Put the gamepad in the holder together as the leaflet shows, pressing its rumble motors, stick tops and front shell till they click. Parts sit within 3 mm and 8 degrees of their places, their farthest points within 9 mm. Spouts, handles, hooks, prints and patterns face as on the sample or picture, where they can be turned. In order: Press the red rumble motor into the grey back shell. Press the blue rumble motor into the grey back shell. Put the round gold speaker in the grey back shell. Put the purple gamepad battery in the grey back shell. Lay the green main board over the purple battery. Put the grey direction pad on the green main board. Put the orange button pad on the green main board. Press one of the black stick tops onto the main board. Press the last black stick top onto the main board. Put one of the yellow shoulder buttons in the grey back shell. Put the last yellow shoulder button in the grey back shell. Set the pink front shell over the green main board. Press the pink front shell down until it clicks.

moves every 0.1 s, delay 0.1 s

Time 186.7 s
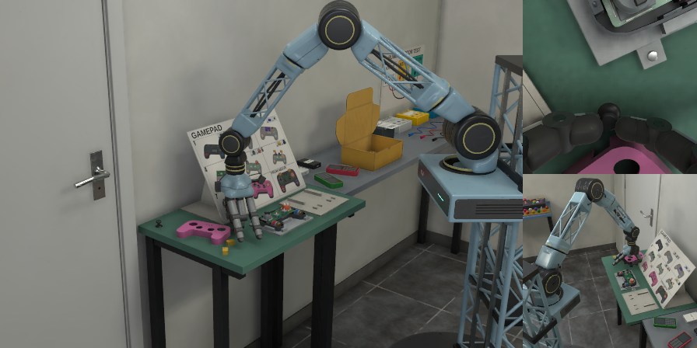C520 R475719737500600500538500408010t500481658i530620661m500515660r470623658e549562719

R502475501i500497502m500496498r500492506
R510466504i500499500r500492506e519476499
R522465507i500501499r500493505e525471501
R537477513499501500500r500492505e527472506
R550493518499502499500
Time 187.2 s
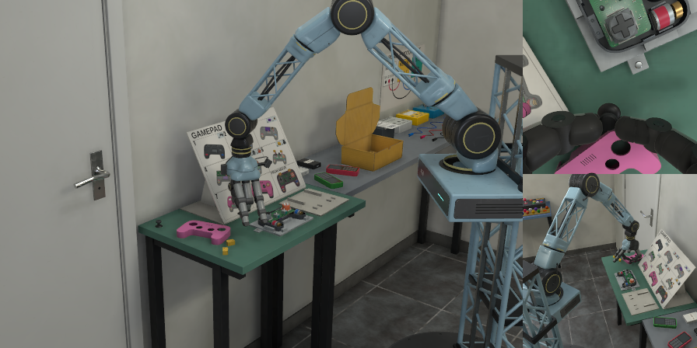C520 R482704739499600500538501408010t500481658i530610669m500515660r470613666e557551719

R553500519500502499500i500504497r500494504
R549501517
R537505512
R523510508
R510508504500501499500
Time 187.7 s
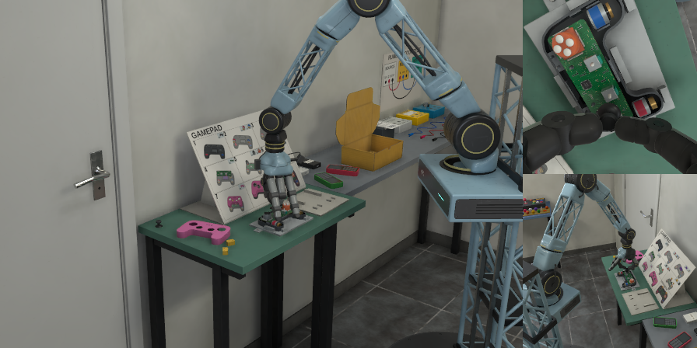C520 R507706748499600500536500407010t500481658i530610669m500515660r470606671e569541726

hold
R500500500
hold
hold
R500502500501500501500
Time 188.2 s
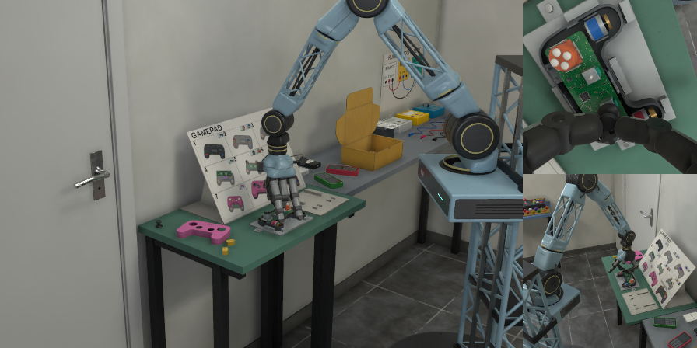C520 R508707749500600500535500406010t500481658i530610669m500515660r470606671e568541726

R500504500502500502500
R500505499
R501506500
R500506500
R500505500
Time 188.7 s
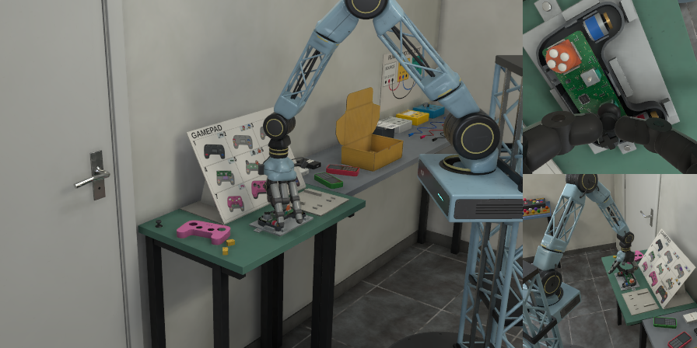C520 R508709748498600502535502406010t500481658i530610669m500515660r470606671e567542725

hold
hold
R500502500t500505498i500505496m500493498r500501499
R500503500t500510494m500485492r500502499
R500506500t500516490i500504497m500476485r500499500
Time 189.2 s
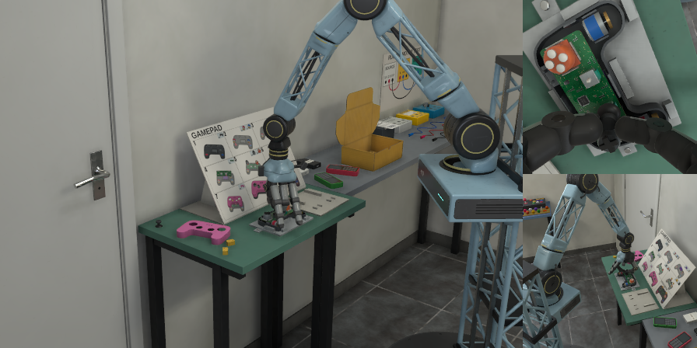C520 R508710748498600502535502406010t500481658i530610669m500515660r470606671e566543726

R500509500t500519488i500502499m500472481r500495502
R500512500i500501500m500472482r500494503
R501514500t500518489i500499500m500471482r500492504
R501515500i500498501r500493503
R501515499r500494503
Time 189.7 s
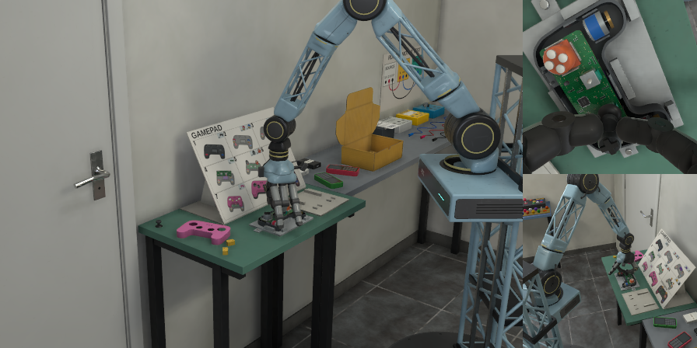C520 R508711749497600502535503406011t500482657i530608670m500516658r470600674e566543726

R501515500
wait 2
R501510500
R501506500e496503497
R501503500
R501500500
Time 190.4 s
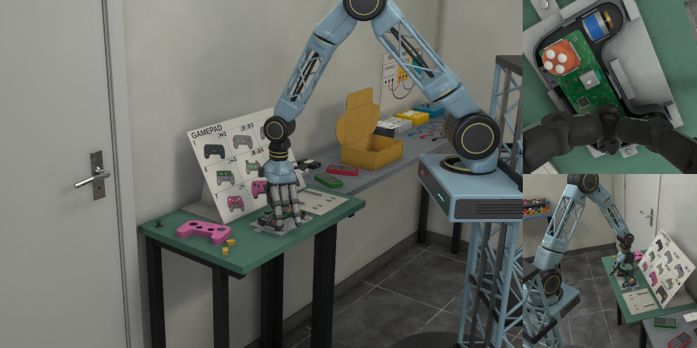C520 R508711748498600502535502406010t500481657i530604673m500515658r470595676e566543725

R501498500
R500497500
R500497500
hold
Rt500520487i500504497m500473481r500499500
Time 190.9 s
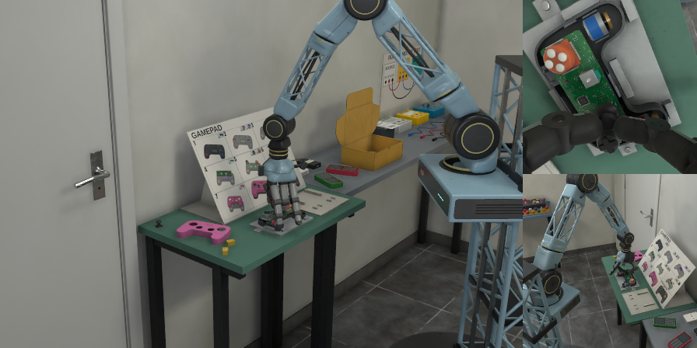C520 R508710748498600502535502406009t500481659i530604673m500513660r470595676e567542725

hold
Rt500515490i500504498m500479486
R500501500t500505497i500502499m500492496r500501500
R500502500t500499500m500499500
Rm500501500
Rt500498500
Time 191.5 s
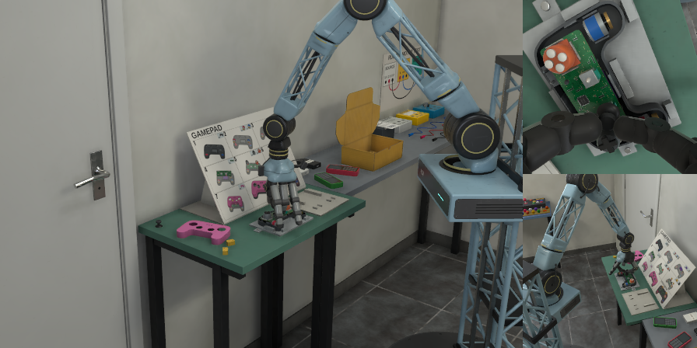C520 R508710748498600502535502406009t500481659i530605672m500513660r470595676e566543725

R500500500m500502500
Rt500497500i500506496m500504500r500510495
Rt500498500i500509494m500504500r500517491
Rt500499499i500514490r500520488
R499498500t500501499i500510493m500502500r500516489
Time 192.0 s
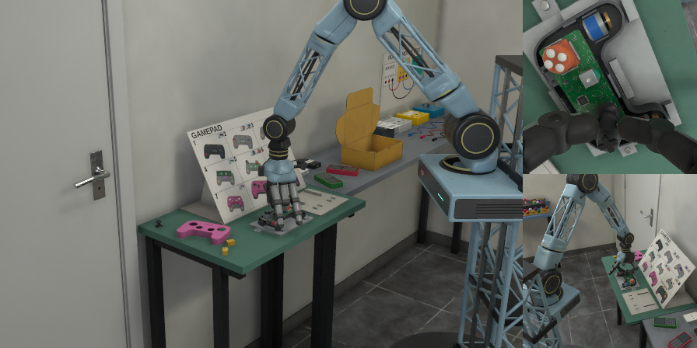C520 R508710748498600502535502406016t500478659i530612668m500518660r470610669e566543725

R495487498r500513490
R488478494500502501500i500505495r500510492
R471482486499506502500i500507494
R454491479499509503500i500507494
R445498477499510503500e481517482
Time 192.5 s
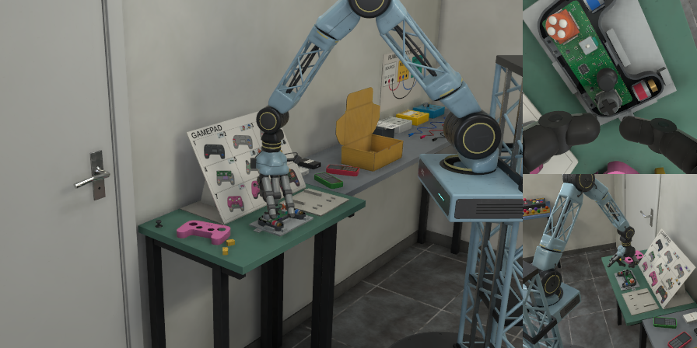C520 R495703743495600501528502404016t500479658i530623658m500519660r470624658e567542721

R444500478498510504500r500501499e478520482
R443500480499511505500
R442501482499511505500
R441501486499510505500
R440500491499510506500
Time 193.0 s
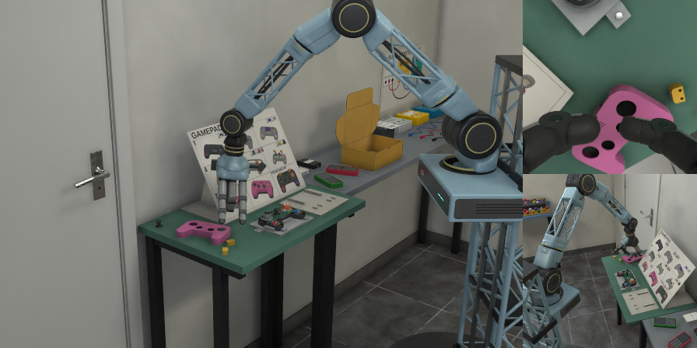C520 R464702732489599500508501400016t500479658i530624657m500519660r470625657e554555712

R440500497499510506500e477530491
R440500502500510506500
R441501509500509506500
R443502518500508506500
R447504526500507505500
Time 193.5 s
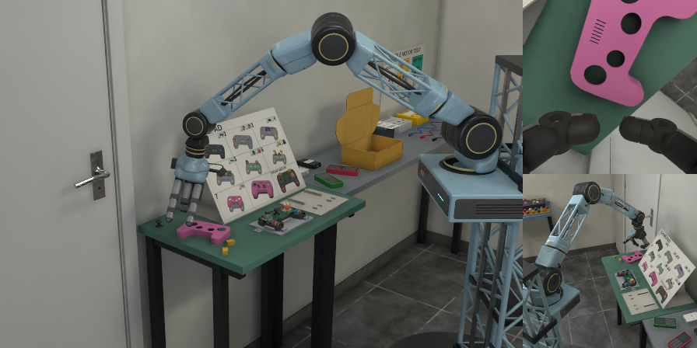C520 R431702735480598502489500401016t500479658i530624657m500519660r470625657e541574710

R453509527500505505500
R468517521500503504500
R483521511
R493514504
R498505502
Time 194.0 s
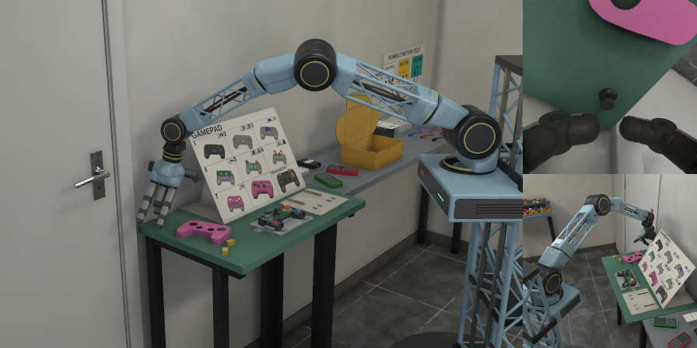C520 R416709743477597503484500401016t500479658i530624657m500519660r470625657e533589716

hold
hold
hold
hold
R500506501t500498500m500502500e498505496
R498512501e496510497
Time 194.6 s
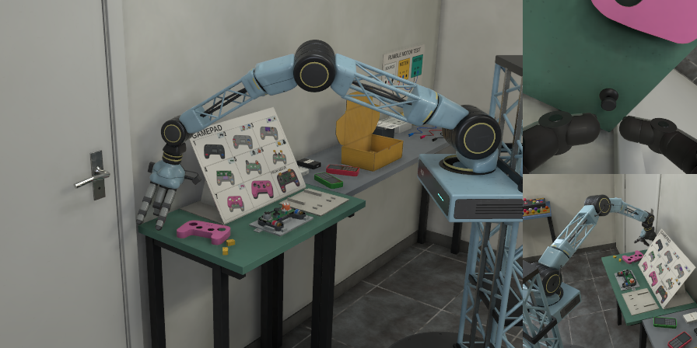C520 R416710744476597504484500401016t500479658i530624657m500519660r470625657e532590716

R496516500
R496514501
R498512501
R499508500
R499504500
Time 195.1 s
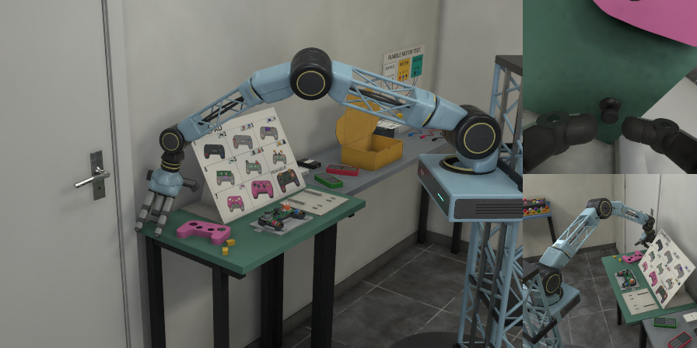C520 R414717744476597504484500401020t500477658i530624657m500520660r470625657e530596717

hold
R500500500
hold
Rt500502500m500498500
R500501500t500506500m500495500
R500502500
Rm500495500
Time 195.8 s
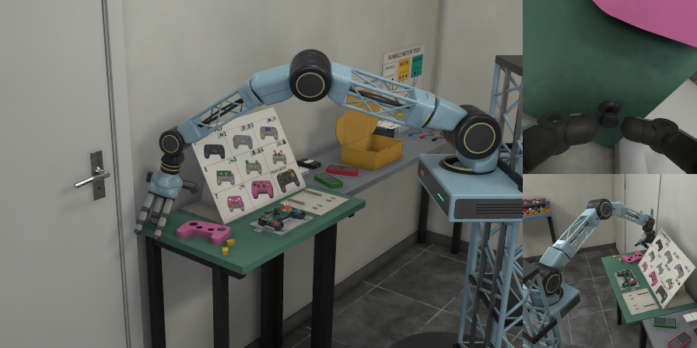C520 R414718744476597504484500401015t500480658i530624657m500518660r470625657e530596717

Rt500503500m500495500
Rt500498500m500499499
Rt500500499i500498501m500496498r500496503
R500498500t500501498i500495504r500493506
R503487500t500503498i500493506m500496498r500493506
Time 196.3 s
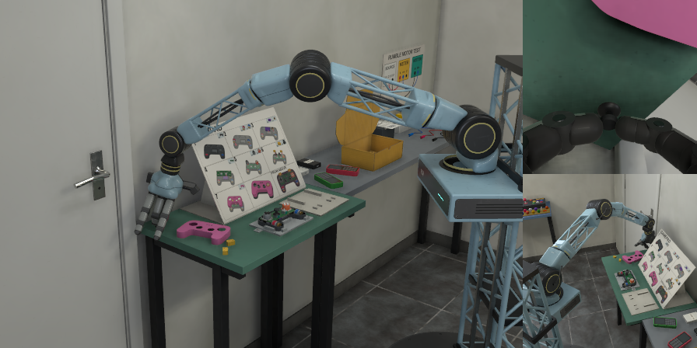C520 R414719744476597504484500401010t500481658i530623658m500515660r470623658e530596717

R508473498t500503499i500492506r500492506
R519463492500502500500i500492506r500492506
R530461485500504500500i500492506r500492506
R542473478500505500500i500492505r500492505
R552489475500506499500e529457470
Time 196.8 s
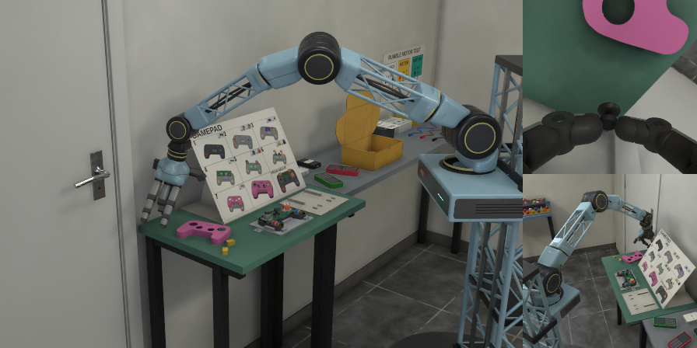C520 R422704741475597504482499402010t500481658i530613666m500515660r470613666e537580713

R558498481501506499500
R560499491501504499500i500497502r500498501
R562499503
R562501510
R561501514e526470513
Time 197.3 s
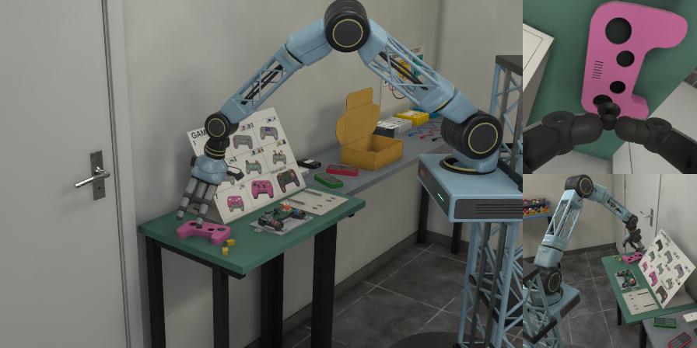C520 R453701733475597507474500403010t500481658i530606671m500515660r470606670e553558704

R560500518500498499500e525472517
R559500521500497499500
R558500523500497498500
R557500525500497498500
R556500526500497499500
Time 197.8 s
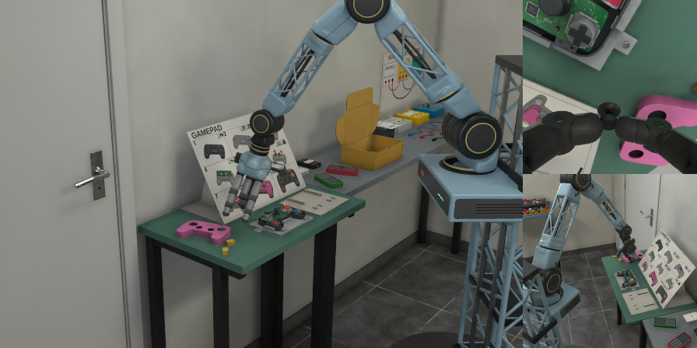C520 R486702743475597506478500403010t500481658i530605671m500515660r470606670e567542716

R553501526499497499500e524483533
R548503524499496499500e520488528
R535510518
R522516511500499499500
R509512505
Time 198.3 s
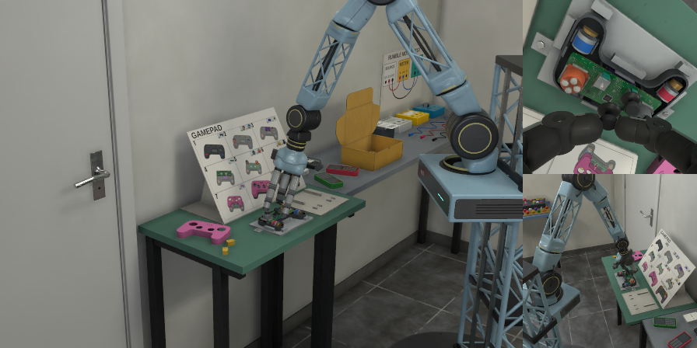C520 R513705756475597504484500401010t500481658i530605671m500515660r470606670e578535736

hold
R500500500
hold
hold
R500502499
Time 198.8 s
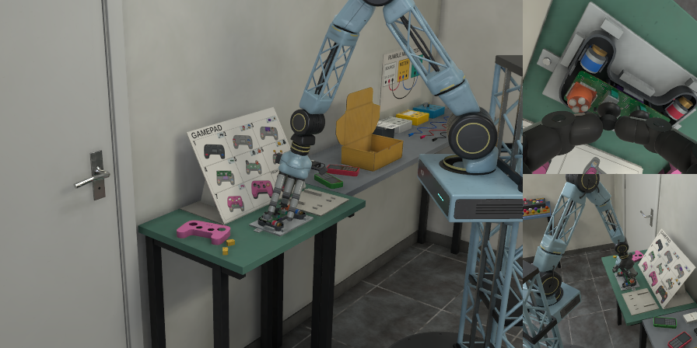C520 R515707757476597504484500401010t500481658i530605671m500515660r470606670e578535737

R500504499501500501500
R500506500
R500506500
R500505500
R500504500
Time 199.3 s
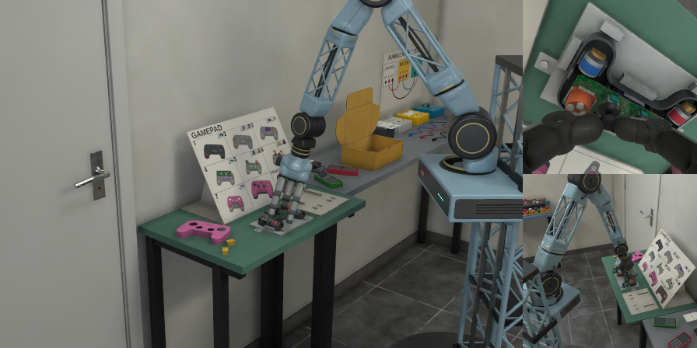C520 R515709757475597505484501401010t500481658i530605671m500515660r470606670e576537738

hold
hold
hold
R500502500t500504498i500502499m500494498r500501500
R500504500t500510494i500502498m500485492r500502499
R500507500t500516490i500499500m500476485r500499501
